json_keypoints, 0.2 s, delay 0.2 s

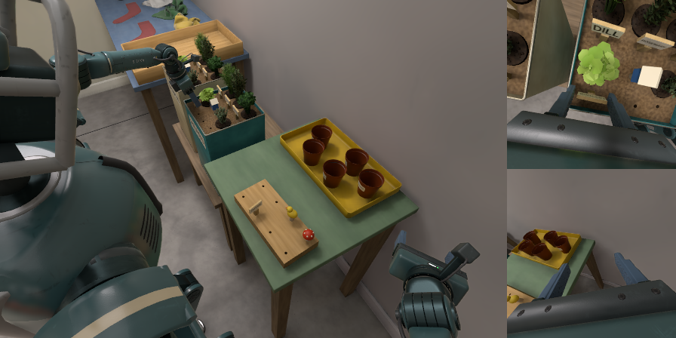R 557 -341 203, 81 30 -50, 34 -94 -2, 82. L 510 559 112, 27 -5 -96, -18 -98 0, 59. Base. Camera 136 -352 770, 37 54 -75, 79 -61 -5
{"right": {"points": [459.4, -377.4, 263.2, 539.8, -293.4, 204.4, 574.1, -389.0, 202.5]}, "left": {"points": [477.3, 565.1, 227.3, 503.3, 520.3, 112.1, 517.3, 597.8, 112.0]}, "base": [0.0, 0.0, 0.000]}

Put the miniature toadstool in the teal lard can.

{"right": {"points": [459.2, -377.8, 263.4, 539.6, -293.8, 204.8, 573.9, -389.4, 202.8]}, "left": {"points": [476.8, 565.0, 229.5, 502.9, 520.4, 114.2, 516.9, 597.9, 114.3]}, "base": [0.0, 0.1, 0.000]}
